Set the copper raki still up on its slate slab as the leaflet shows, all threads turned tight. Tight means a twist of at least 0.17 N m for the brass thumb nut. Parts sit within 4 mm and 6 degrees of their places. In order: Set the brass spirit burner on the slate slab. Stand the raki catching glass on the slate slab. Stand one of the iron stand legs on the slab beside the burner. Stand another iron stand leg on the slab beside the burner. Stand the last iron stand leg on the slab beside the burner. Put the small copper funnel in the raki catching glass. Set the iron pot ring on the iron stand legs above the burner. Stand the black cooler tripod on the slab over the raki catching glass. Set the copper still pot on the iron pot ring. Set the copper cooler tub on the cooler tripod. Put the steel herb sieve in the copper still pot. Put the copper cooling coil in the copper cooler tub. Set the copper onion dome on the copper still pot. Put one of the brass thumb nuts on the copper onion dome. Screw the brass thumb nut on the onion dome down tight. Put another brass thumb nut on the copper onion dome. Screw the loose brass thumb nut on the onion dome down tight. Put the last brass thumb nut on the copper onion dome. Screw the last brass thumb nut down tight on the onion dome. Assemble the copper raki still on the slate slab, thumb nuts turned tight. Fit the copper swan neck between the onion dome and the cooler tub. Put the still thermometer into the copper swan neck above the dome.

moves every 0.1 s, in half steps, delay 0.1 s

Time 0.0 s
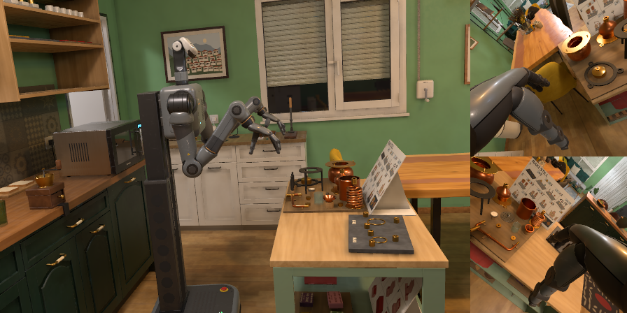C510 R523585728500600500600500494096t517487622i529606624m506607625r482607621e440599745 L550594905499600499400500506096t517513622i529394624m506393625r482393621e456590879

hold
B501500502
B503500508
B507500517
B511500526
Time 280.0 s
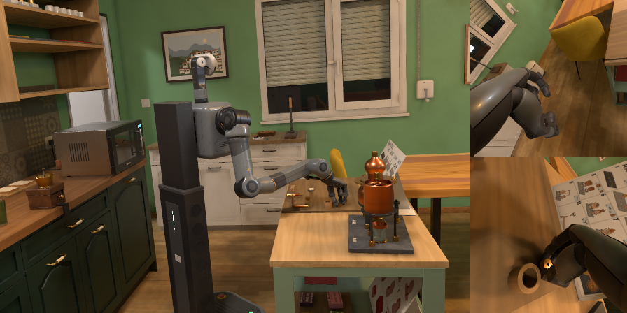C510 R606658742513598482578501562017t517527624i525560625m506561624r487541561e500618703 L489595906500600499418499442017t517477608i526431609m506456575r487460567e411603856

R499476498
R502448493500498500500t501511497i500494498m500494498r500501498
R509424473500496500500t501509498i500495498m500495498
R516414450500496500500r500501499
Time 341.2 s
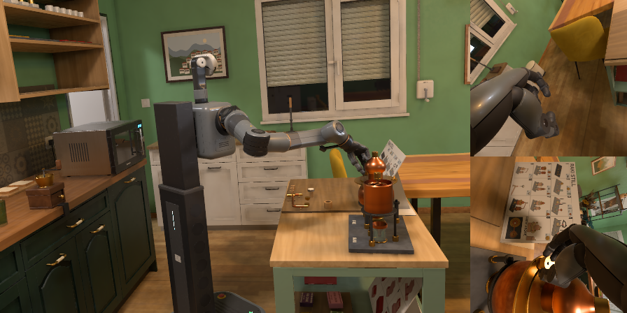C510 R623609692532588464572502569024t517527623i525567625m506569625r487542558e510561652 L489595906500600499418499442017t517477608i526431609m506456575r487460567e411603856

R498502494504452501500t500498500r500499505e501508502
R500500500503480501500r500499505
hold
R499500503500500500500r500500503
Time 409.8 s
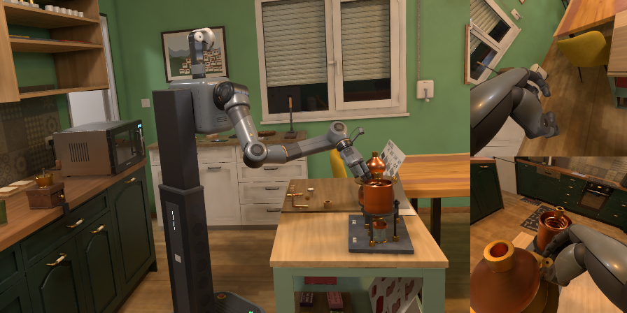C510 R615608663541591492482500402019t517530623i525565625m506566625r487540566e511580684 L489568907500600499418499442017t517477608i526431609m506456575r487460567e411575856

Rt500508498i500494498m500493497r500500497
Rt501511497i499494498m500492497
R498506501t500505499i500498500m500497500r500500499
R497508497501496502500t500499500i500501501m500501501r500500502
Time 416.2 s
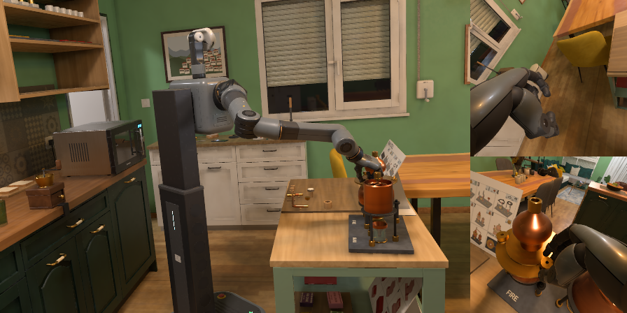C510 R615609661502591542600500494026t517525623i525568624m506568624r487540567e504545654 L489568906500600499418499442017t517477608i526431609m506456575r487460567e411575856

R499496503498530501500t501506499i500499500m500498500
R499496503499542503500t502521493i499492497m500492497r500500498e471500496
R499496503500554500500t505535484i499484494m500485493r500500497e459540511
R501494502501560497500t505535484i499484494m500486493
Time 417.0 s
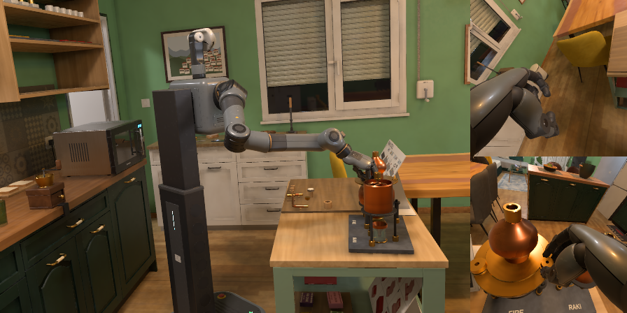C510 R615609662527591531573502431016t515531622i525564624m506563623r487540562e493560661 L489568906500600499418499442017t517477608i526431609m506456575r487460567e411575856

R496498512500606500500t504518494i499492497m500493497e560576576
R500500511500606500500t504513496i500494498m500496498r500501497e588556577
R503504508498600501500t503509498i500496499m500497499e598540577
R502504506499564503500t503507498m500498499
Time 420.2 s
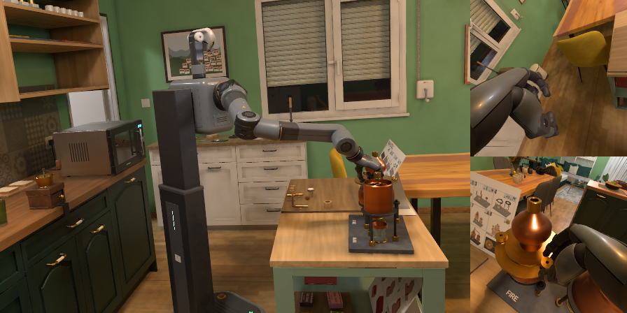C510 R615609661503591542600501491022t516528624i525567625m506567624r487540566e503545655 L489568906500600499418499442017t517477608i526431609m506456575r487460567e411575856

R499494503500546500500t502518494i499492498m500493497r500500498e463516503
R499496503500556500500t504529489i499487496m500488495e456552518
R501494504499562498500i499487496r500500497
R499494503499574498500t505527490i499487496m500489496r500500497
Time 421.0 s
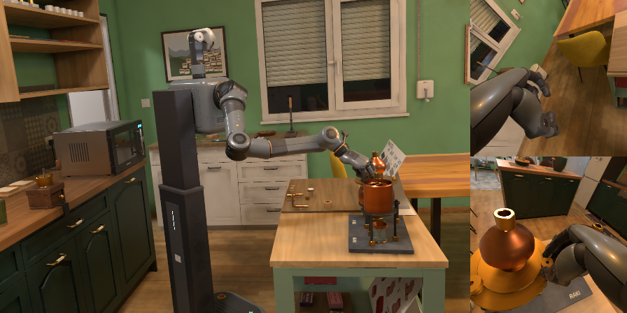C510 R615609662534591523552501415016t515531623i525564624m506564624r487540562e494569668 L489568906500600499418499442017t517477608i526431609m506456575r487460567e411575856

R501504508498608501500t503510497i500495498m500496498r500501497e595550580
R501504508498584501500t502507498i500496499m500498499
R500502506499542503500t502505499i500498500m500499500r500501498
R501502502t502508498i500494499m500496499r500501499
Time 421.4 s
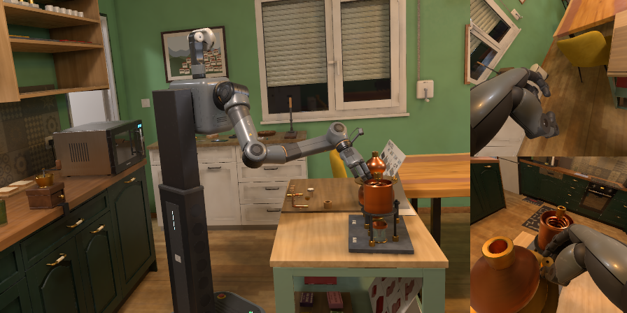C510 R615609663541591495488500401017t516531623i525565624m506565624r487541559e511580684 L489568906500600499418499442017t517477608i526431609m506456575r487460567e411575856

Rt502512497i499491498m500493498r500501499
Rt502512497i499492498r500501499
Rr500501499
Rt502510497i500494498m500495498
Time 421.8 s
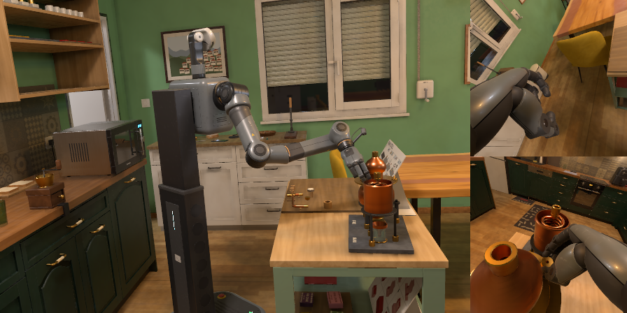C510 R615609663540591491478500402017t516531623i525565625m506564624r487542557e513580685 L489568906500600499418499442017t517477608i526431609m506456575r487460567e411575856

R501504502t502509498i500495499m500496499
Rt502507498m500497499
Rt501507498
hold
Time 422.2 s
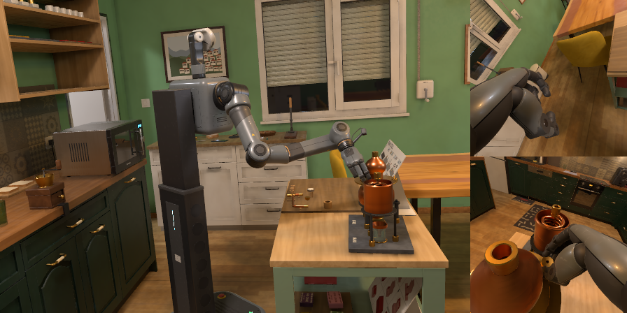C510 R615609663540591491478500402017t517531623i525565625m506565624r486543556e513580685 L489568906500600499418499442017t517477608i526431609m506456575r487460567e411575856

Rt501506498
Rt501505499i500496499m500497499
R501504497502498499500t500502500i500499500m500499500
R501504496502492499500t500499500i500501500m500501500
R499504496500478500500t500499500i500502500m500502500
R501504496500458500500t500499500i500502500m500503500
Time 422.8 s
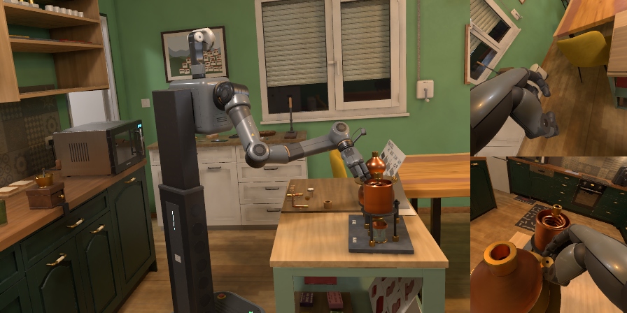C510 R615609663540591492481500402019t517530623i525566625m506565624r486543556e512580684 L489568906500600499418499442017t517477608i526431609m506456575r487460567e411575856

R502500493500430500500t500498500i500503500m500503500e433470444
R499498492500408500500
R499498492500398500500t500497500e427434422
R501498491501396497500t500498500m500499500e450418420
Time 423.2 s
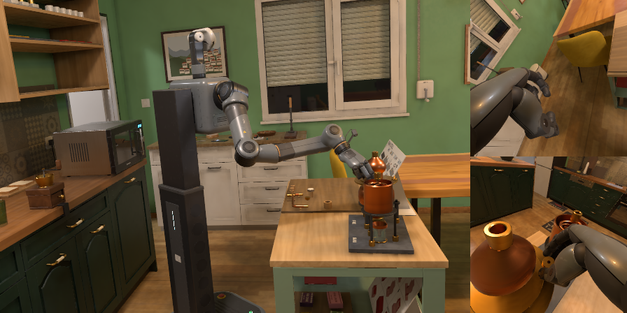C510 R615610663539592512528501404024t517528623i526569625m506568624r486543556e500574674 L489568907500600499418499442017t517477608i526431609m506456575r487460567e411575856

R506494493501406497500m500499500r500499503e477408425
R509492497502418499500t500499500i500499500r500499505
R511492500502426499500t500499500m500500501r500499505
R506498498502432499500r500499505
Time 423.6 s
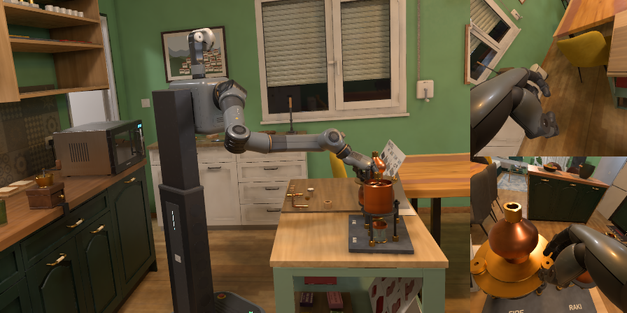C510 R615609662522591535582501443026t517526623i526569625m506568624r487542559e494555658 L489568906500600499418499442017t517477608i526431609m506456575r487460567e411575856

R502504495500436500500r500499505e546440481
R501502496499440498500
R503500501501460497500
Rm500501500
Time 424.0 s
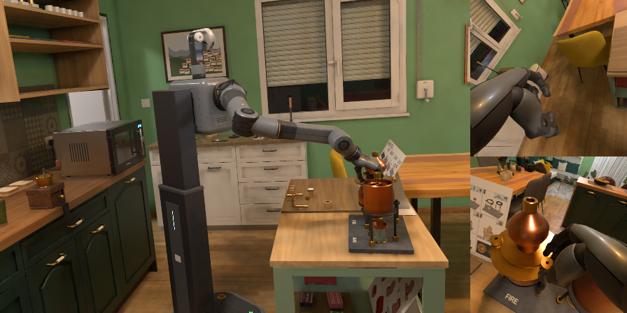C510 R615609661505591542599501487026t517525623i525569625m506568625r487541565e503543654 L489568906500600499418499442017t517477608i526431609m506456575r487460567e411575856

R500500500500496500500
hold
hold
Rr500500501
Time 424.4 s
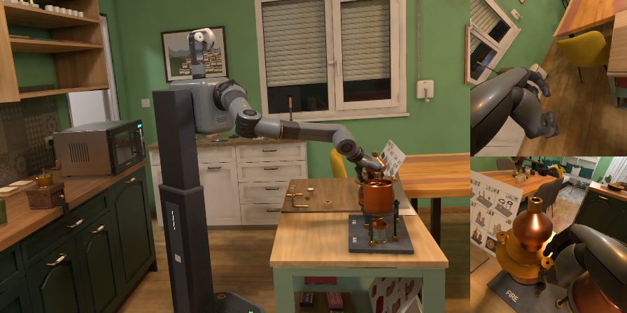C510 R615609661502591542600500495027t517525623i525569625m506569625r487541565e505544654 L489568906500600499418499442017t517477608i526431609m506456575r487460567e411575856

hold
R500498500
hold
hold
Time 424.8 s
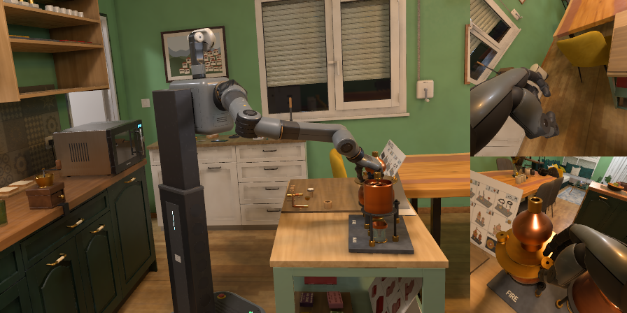C510 R615609661502591542600500494027t517525623i525569625m506569625r487541566e505544654 L489568906500600499418499442017t517477608i526431609m506456575r487460567e411575856

R499498498
hold
R500500500
Rt500504500i500495500m500495500
R498500501500504500500t501508499i500495499m500495499
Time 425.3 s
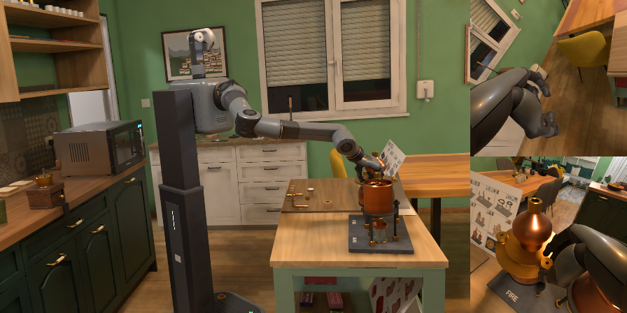C510 R615609661502591542600501494027t517525623i525569625m506569625r487541566e504544654 L489568906500600499418499442017t517477608i526431609m506456575r487460567e411575856

R497498499500512500500t500501500i500498500m500498500
R498496501500526500500t500506499i500496499m500497499
R501496502500540500500t501516495i499491497m500493497r500500497e471496496
R499496503501552502500t503525491i499487496m500489495e462524506
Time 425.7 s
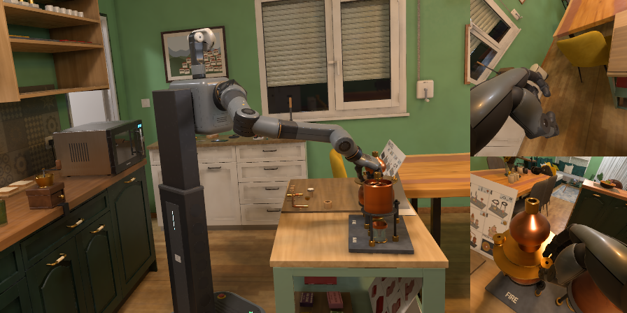C510 R615609661506591542599501484021t517527623i525565625m506565624r487541566e502542653 L489568906500600499418499442017t517477608i526431609m506456575r487460567e411575856

R497494503500560500500t503523492i499489496m500491496r500500497
R499492503499564498500t504521493i499489497r500500497
R499494503499578498500t504519494m500492497r500500497
R496496506499590498500t504516495i499491498m500493498
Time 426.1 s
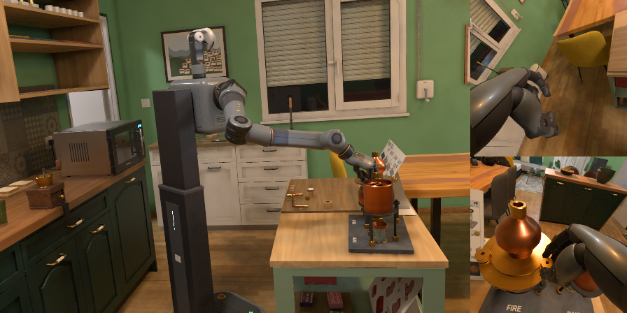C510 R615609662521591536584502446016t515530623i525563624m506563623r487541563e494552657 L489568906500600499418499442017t517477608i526431609m506456575r487460567e411575856

R495496508500600500500t503514496i499493498m500495498r500500497e526596571
R496496512500604500500t503510497i500494498m500496499e556578571
R498500511498606501500t503507498i500496498m500497499r500501497e581562575
R502504510498604501500t503505499i500496499m500498499e599548579
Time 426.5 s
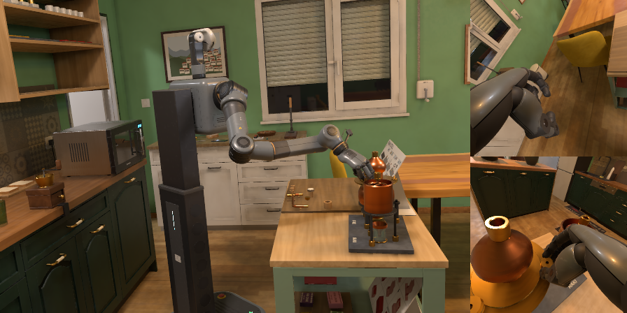C510 R615609663539591513529501404017t516530623i525564625m506563624r487541559e498572671 L489568906500600499418499442017t517477608i526431609m506456575r487460567e411575856

R503502508498572501500
R502502506501530502500t502509498i499494499m500496499r500501499
R501502502501506502500t502512497i499491498m500493498
Rt502511497i499491497
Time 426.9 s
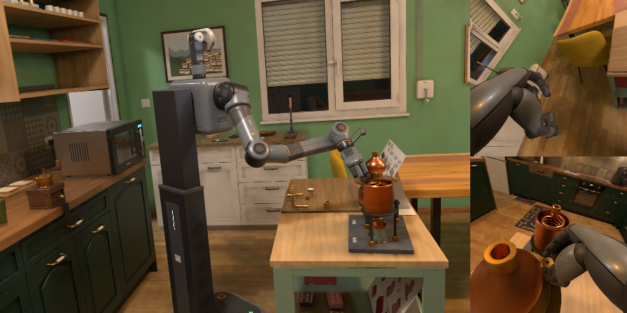C510 R615609663541591491478500402018t517530623i525565625m506565624r487542557e512579683 L489568907500600499418499442017t517477608i526431609m506456575r487460567e411575856

Rt502509498i499493498m500494498
R502502499501498502500t501504499i500498499m500498499
R501504497501494502500t500499500i500501500m500501500
R501504496500480500500i500502500m500502500
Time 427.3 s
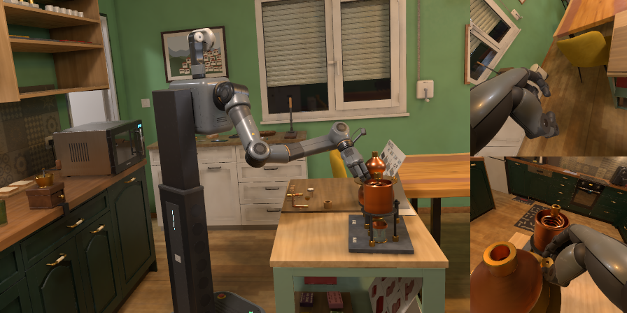C510 R615609663540591491478500402018t517530623i525564625m506564624r486543557e513579683 L489568906500600499418499442017t517477608i526431609m506456575r487460567e411575856

R500502494500462500500t500498500i500502500m500503500
R500500494501436502500t500498500i500503500m500503500e436472449
R499498492501412502500t500498500
R500496489502398499500t500499500e424434426
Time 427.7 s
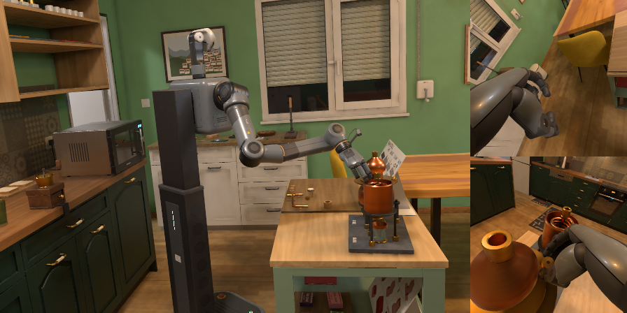C510 R615609663540591503506500400023t517528623i525567625m506567624r486543557e505576676 L489568907500600499418499442017t517477608i526431609m506456575r487460567e411575856

R500498489501396497500i500502500r500499503e442416423
R504496492501404497500
R507494495500416500500r500499502
R509494497500424500500e525406451
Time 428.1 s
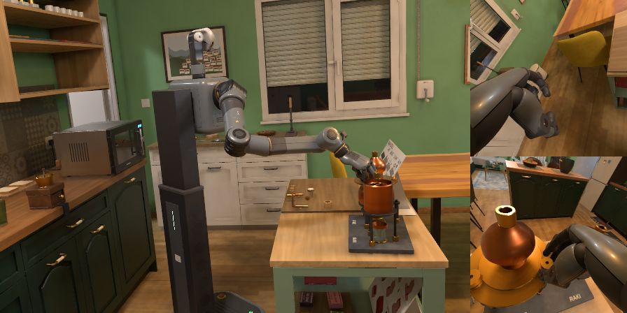C510 R615609662528591530571501430026t517526623i526569625m506568624r487542559e493559661 L489568906500600499418499442017t517477608i526431609m506456575r487460567e411575856

R507498495502430499500e537424467
R504502494502434499500e545450484
R502502495499436498500
R501500497499456498500
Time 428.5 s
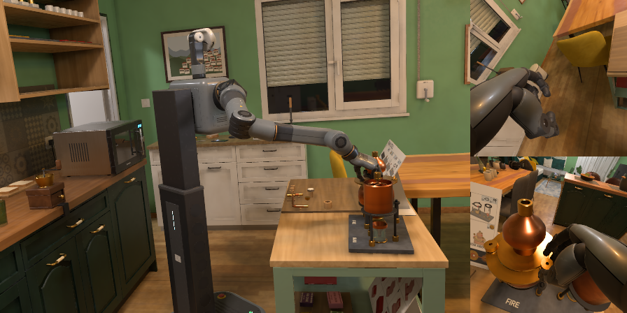C510 R615609661509591541597502475027t517526623i526570625m506568624r487541559e500544653 L489568906500600499418499442017t517477608i526431609m506456575r487460567e411575856

R502498499502482499500
R500500500
R498500501500500500500
Rt500499501i500498500m500499501r500499507
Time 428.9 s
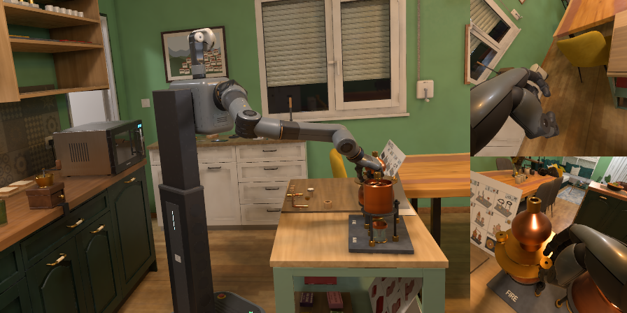C510 R615609661502591542600501494026t517526623i526570625m506568624r487541559e504544654 L489568906500600499418499442017t517477608i526431609m506456575r487460567e411575856

R500500500500502500500t500501500m500500501
R501500502500506500500t501514497i499492498m500494498r500499505
R499498503500518500500t500504500i500496500m500496500r500500502
R499496503501532502500t501512497i500495499m500494498
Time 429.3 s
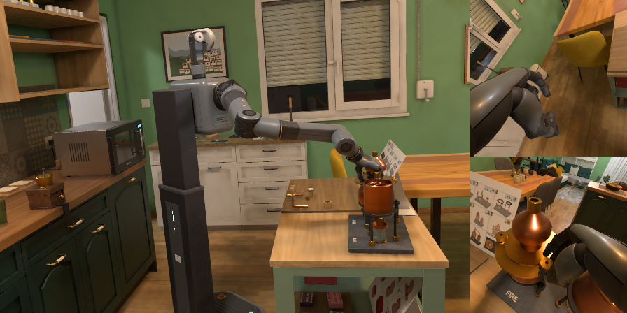C510 R615609661503591542600501492023t517527623i525567625m506567625r487540566e504544654 L489568906500600499418499442017t517477608i526431609m506456575r487460567e411575856

R499494503501544502500t503524492i499489497m500490496r500500498e470504498
R499494503500554500500t505531487i499485495m500487494r500500497e459540511
R501492504499560498500t504525490i499488495m500490495
R499492503499568498500t505523492i499488496m500489496r500500497
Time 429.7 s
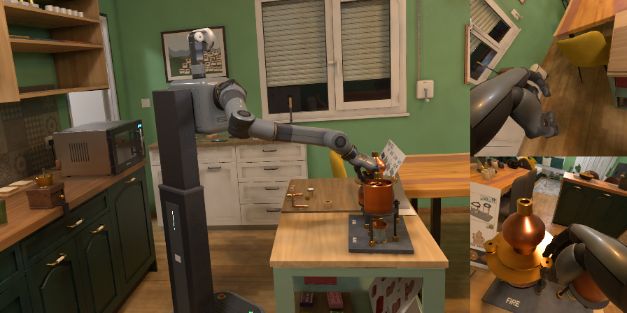C510 R615609661514591539593502463016t515531623i525564624m506563624r487540564e497546654 L489568906500600499418499442017t517477608i526431609m506456575r487460567e411575856

R499494503499584498500t505519494i499490497m500491497r500500497
R496496506499596498500t504515496i499492498m500493498
R495496510500604500500t503512497i499494499m500495499r500500497
R496496512500608500500t503509498i500496499m500497499e569572577
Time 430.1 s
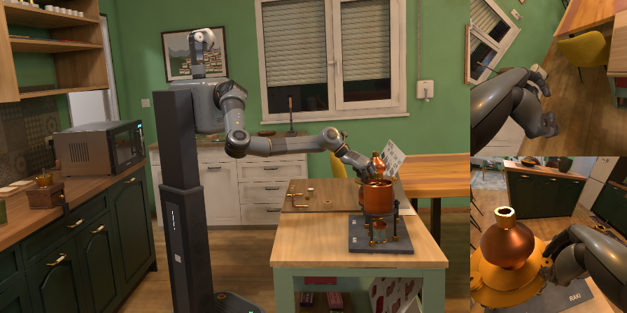C510 R615609662533591524557501418017t516530623i525564624m506563624r487540561e494566666 L489568906500600499418499442017t517477608i526431609m506456575r487460567e411575856

R500500511498608501500t503506499i500497499m500497499r500501497e592552577
R503504509498594501500t502503499i500497499m500498499e594536572
R502502506499554503500t502503499i500498499r500502499
R501502504501518502500t502502499m500499499r500501501
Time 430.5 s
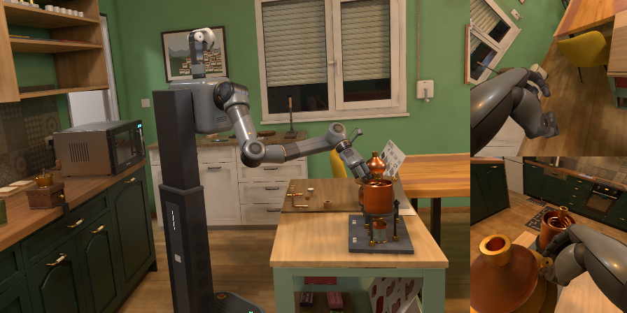C510 R615609663541591494485500401018t516530623i525565625m506564624r487541558e510578681 L489568906500600499418499442017t517477608i526431609m506456575r487460567e411575856

Rt502504499i500496499m500496499r500500502
Rt502509498i499494499m500494498
Rt501507499i500496499m500496499r500500501
R498502501501498502500t500502500i500499500m500500499r500500499
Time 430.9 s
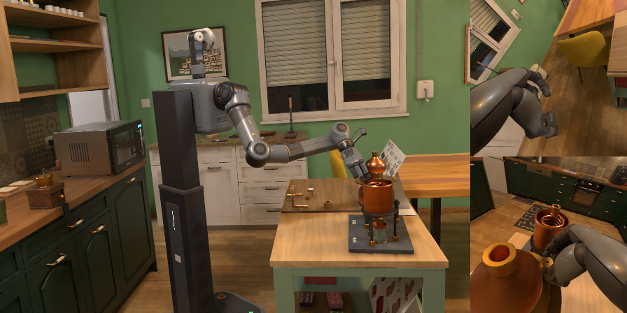C510 R615609663540591491477500403018t517530623i525565624m506564624r487542559e513579683 L489568906500600499418499442017t517477608i526431609m506456575r487460567e411575856

R497502499501490502500t500499500i500501500m500502500
R497502497500474500500t500498500i500502500m500502500
R497500497500452500500t500497500i500502500m500503501
R500498494500426500500i500502500e427466441
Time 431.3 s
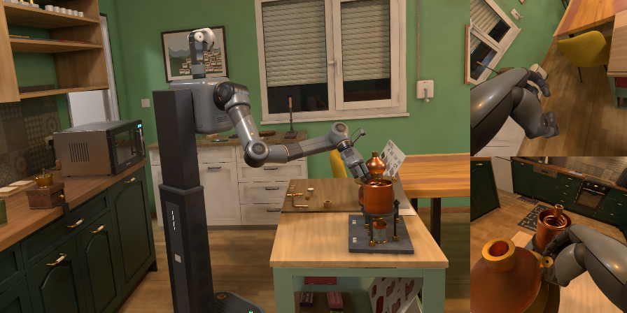C510 R615609663540591495486500401021t517529623i525567625m506565624r487542558e510578681 L489568907500600499418499442017t517477608i526431609m506456575r487460567e411575856

R501496491500406500500m500502500
R501498491502396499500e429430424
R503498490501398497500t500499500r500499504e453414424
R506494493501410497500r500499505
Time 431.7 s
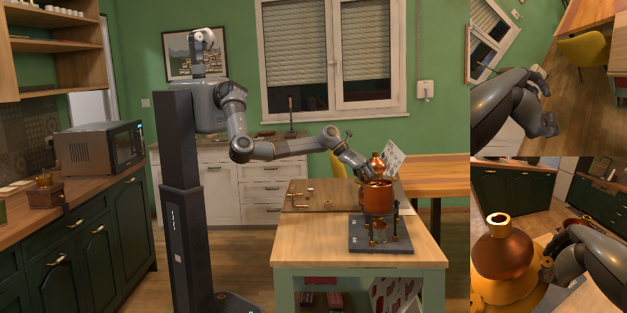C510 R615609663537592517539501408025t517527623i525568625m506568624r487542558e495568668 L489568906500600499418499442017t517477608i526431609m506456575r487460567e411575856

R509492497502420499500t500499500r500499506
R508494497500426500500t500499500r500500505e528414456
R505498496500430500500e537436474
R502504495500434500500r500500502
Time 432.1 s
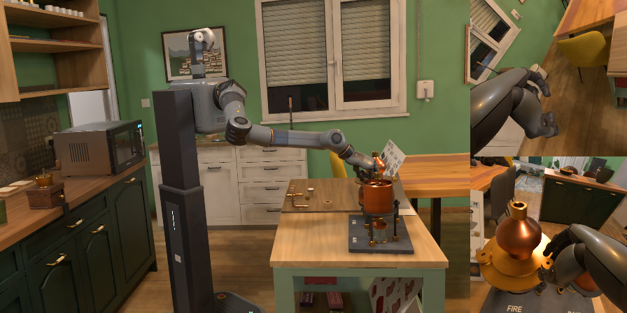C510 R615609662519591537587502450026t517526623i525568625m506568624r487540564e496549655 L489568906500600499418499442017t517477608i526431609m506456575r487460567e411575856

R503502497501444497500t500499500
R502498499501468497500
R499498503500488500500
R498498501
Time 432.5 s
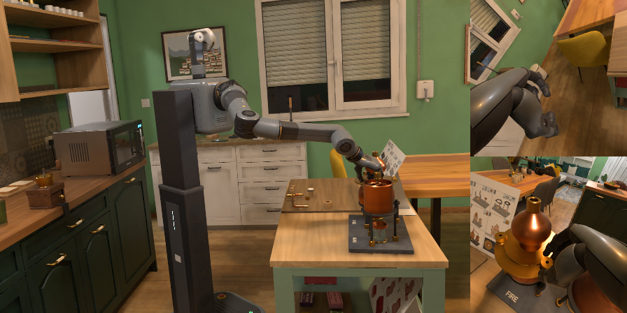C510 R615609661503591542600500491026t517525623i525568625m506568624r487540566e504545654 L489568906500600499418499442017t517477608i526431609m506456575r487460567e411575856

hold
hold
R500502500500504500500t500503500i500496500m500497500
R502502499500508500500t500505500i500495500m500496500
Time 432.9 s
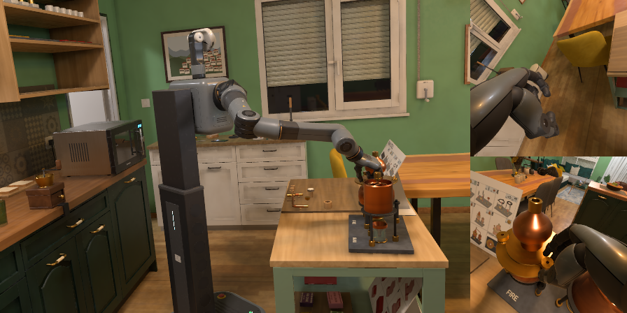C510 R615609661502591542600501494027t517525623i525568625m506568624r487540566e504545654 L489568906500600499418499442017t517477608i526431609m506456575r487460567e411575856

R500500500500520500500
R499496503500534500500t501509498i500495499m500496499r500500499
R497494503500548500500t502519494i499491497m500493497r500500497e465516502
R497494503500556500500t502518495i499492497e457554518
